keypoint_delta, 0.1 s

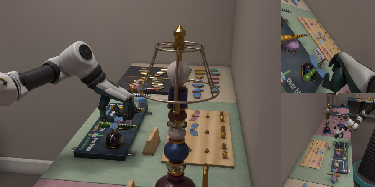R -65 429 1063, 2 100 -7, 99 0 16, 12, tips 17 28 106, 17 66 107, 6 43 73, -10 40 65, -22 39 59. Base. Camera 526, 0 30 95, 100 0 0

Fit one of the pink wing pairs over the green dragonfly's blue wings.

R538502499503501503495501501t500502499i500497499m500500499r500500499l501500499 B500500500
